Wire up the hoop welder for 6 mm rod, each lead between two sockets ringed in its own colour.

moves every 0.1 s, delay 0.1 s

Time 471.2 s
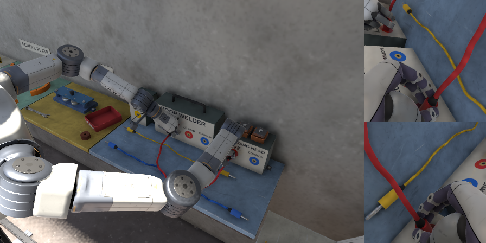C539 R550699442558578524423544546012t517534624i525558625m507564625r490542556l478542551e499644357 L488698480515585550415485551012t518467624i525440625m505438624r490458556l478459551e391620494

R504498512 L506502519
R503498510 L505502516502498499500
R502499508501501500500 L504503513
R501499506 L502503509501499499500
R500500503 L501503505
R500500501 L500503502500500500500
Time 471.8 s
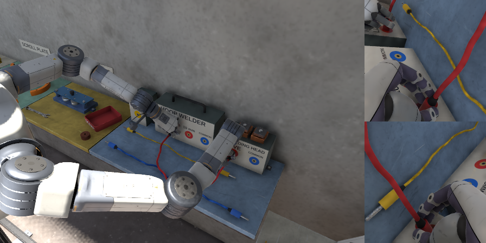C539 R550699442558578524423543546012t516533624i524558625m507563625r490543556l478542551e500645355 L488698479516585551415485551012t518466624i525440625m505438625r490458556l478459551e390620494

R499500500500500500500 L499503499
R498500499 L498503497
R498500499 L498503496
hold
L498502497
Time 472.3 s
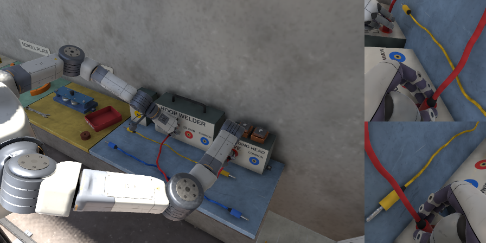C539 R549699442558578524423543546012t515533624i524558625m507563625r490543556l478542551e500645353 L488699479516584551415485551012t516467624i524440625m505438625r490458556l478459551e390620494

hold
Rt505536483
Rt503519493i498491497m499490496 L499502497t502481493i498510497m501510496
R499500500t500500499i500499500m500499500 L499502498t501500500i500501500m500501500
R500500500t500498500i500502500m500502500 L500502499t500502500i500498500m500498500
R500500501t500497500i500504500m500504500 L500502500t500503500i500496500m499495500
R500498500t500493500i500510500m500508500r500499502l500499501 L500500500t500507500i500491500m500491500r500501502l500501501
R497495499t500493500i500511500r500497503l501497503 L500496498t500508500m501491500r500500504l501503503
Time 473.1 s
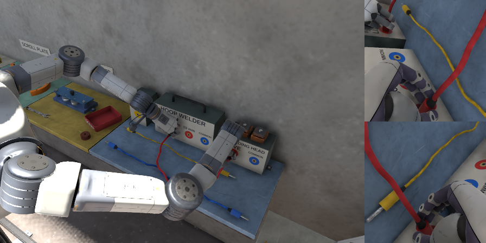C539 R549699442558578524423543547019t515529624i524561625m507566626r490543556l478542551e500645353 L488699479515585551415485551019t515470624i524438625m505435625r490458556l478459551e390620494

R494487495t500495500m500503499r500498506l500499504 L498488494t500506500m501497501r500501503l500502505
R490476489i500503500m500499499r500499504l500499503 L494479488t500502500r500501507l500501503
R490468481501502500500t500500501m500498500r500500503l500501504 L489470484500499500500t500499500m501502500r500501505l500500502
R491464474502506501500r500500502l501499504 L483466482500496499500m501501500r500500504l501500502
R494471472504511501500r500500502l501499504 L478470484500492498500r500500502e489483506
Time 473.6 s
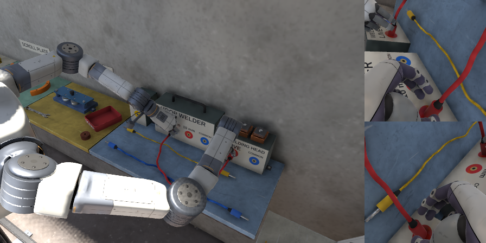C539 R546689437559578524424543548031t515523624i524570625m507570625r490540562l478540556e502642343 L485690474515585551415485550031t515476624i524431625m506430625r490460564l478461556e388615496

R497482475506515501500r500500502 L474481489500487498500
R499494478507518502500r500500502e500496467 L474490495500483497500r500500501l500500502
R501498480507519502500r500500502e498498470 L475497499501481497500
R502499481507519502500 L475499500501481497500
R501499481508518502500 L475500499501482497500l500500501
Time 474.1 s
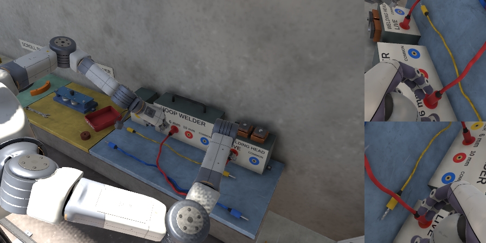C539 R545683425562577515440535572030t515524625i524570625m507569626r490540565l479539559e502641326 L472683470506584554404489527030t515476624i524431625m506431625r490460566l478461558e382614499

R501499481508519502500 L475499499501482496500
R501499480508519502500r500500501 L475499500501481496500
R501499481507519502500 L475499501501481496500
R501499481507519501500 L475500500501481497500e500505500
R501499481507519501500 L475499500501482497500e502502499
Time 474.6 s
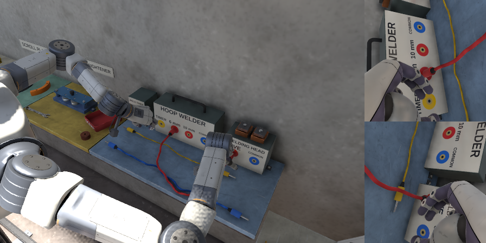C539 R545682415563578504466523591030t515524625i524570625m507569626r490540566l479539559e499641314 L459682471494583555400496495030t515476624i524431625m506431625r490460566l478461559e380617500

R501499480508519502500 L476499500501482497500
R501500480508519502500 L475500500501482497500
R502498481508519501500 L476498500501481496500
R501499481507519501500 L475500500501481497500
R501499481507519502500e493495485 L475500500501482497500
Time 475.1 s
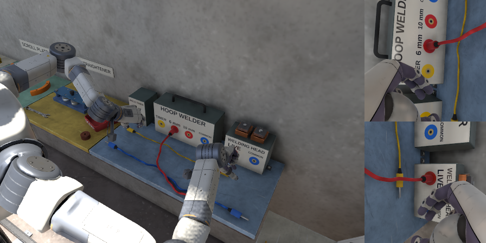C539 R546682405561579495497509600030t515524625i524570625m507569626r490540566l479539559e495641305 L446682470483583552407503464030t515476624i524431625m506431625r490460566l478461559e381621500

R502500481508519502500 L475501500501482497500
R502503481508519502500 L475504501501481497500e502508498
R501507481507519502500 L476509500501481497500e504507498
R501511482507520502500 L477512501501481497500e505504498
R502518482507520501500 L478519501501482497500e507505496
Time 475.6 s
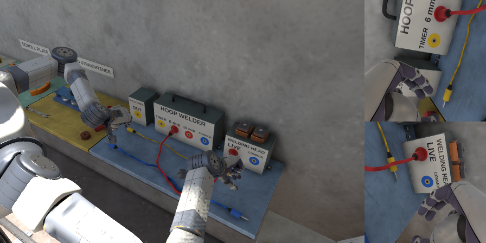C539 R546683395555583486529497596030t515524625i524570625m507569626r490540566l479539559e492640298 L433684470472584546423509437030t515476624i524431625m506431625r490460566l478461559e382624499

R502525483507519501500 L479525501501482496500e510501495
R501527486507516501500 L482527501501484497500e511502494
R501525490505513501500 L487524501500488498500e508504495
R501518494503508501500 L493517500500493499500e505507496
R500509497 L497508500e503502498
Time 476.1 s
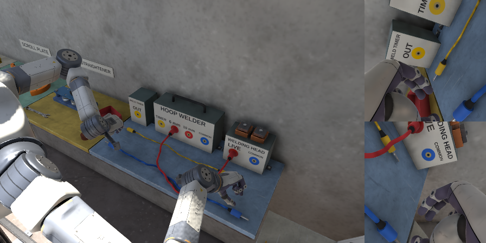C539 R547695388548585481554488583030t515524625i524570625m507569626r490540566l479539559e489645297 L424695471465585539442513420030t515476624i524431625m506431625r490460566l478461559e385626497

L499502500500499500500
R499500500500500500500
hold
R500501501 L500501500
R501507500 L501507500e504499498
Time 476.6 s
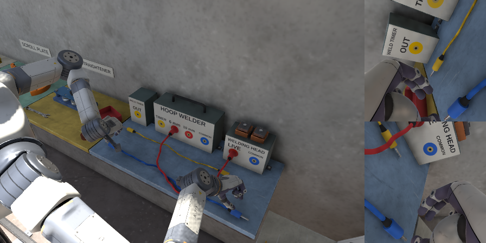C539 R547696387548586480556488582030t515524625i524570625m507569626r490540566l479539559e489646297 L424696470465585538443513419030t515476624i524431625m506431625r490460566l478461559e386626496

R501514500 L501514500499499500500e508497496
R501523500 L501521499e509501495
R501528500 L501526499499499500500
R501527500 L501526499
R500523501 L500522499
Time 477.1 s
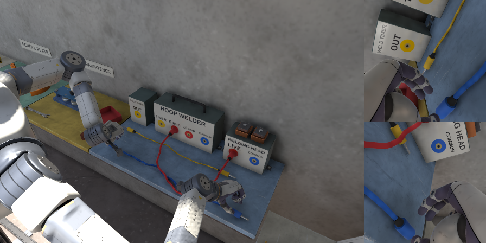C539 R547705387547586480556488582030t515524625i524570625m507569626r490540566l479539559e488650299 L424706470464586537444512418030t515476624i524431625m506431625r490460566l478461559e389629494

R500515501 L500515500
R500510500 L500509500
L500504500
hold
hold
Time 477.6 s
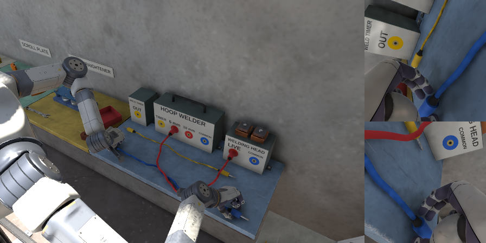C539 R547711387548586480556488582030t515524625i524570625m507569626r490540566l479539559e487653300 L424711470464586537444512418030t515475624i524431625m506431625r490460566l478461559e389632493

R500501500
hold
Rt501511500i500489501m500489500 Lt500490500i500511500m500511500
Lt500495499i500503499m500503499l501500500
Rt501506500i500494500m500494500 Lt501486496i499507498m499507497r500500497l501499498
Rt501505498i500496498m499497498 Lt502479493i498509497m499509496
Rt501514495i499493497m499493496r500500498l500501498 Lt501485496i499509498m500509497r500500497l501500497
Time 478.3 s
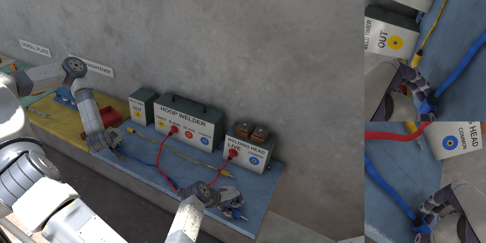C539 R547711388548586480556488582018t515530625i524563627m507562627r490540566l479539559e487653300 L424711470464586537445512418019t515469623i524436625m506436625r490460565l479461559e389632493

Rt502522492i498489496m499490495r500500497l501500497 Lr500500497l501500498
R500496500500499500500t502522492 L500495500m500508497l500500498
R500488500499498499500t502524491i498487496m500488495r500500497l501500497 L500488500500502501500r500500497l500500498
R501475500498496499500t502517494i499490497m500491496r500500497 L500476500500504501500r500500497l500500498
R500462500497494499500l500500498 L500463500500505501500e497471507
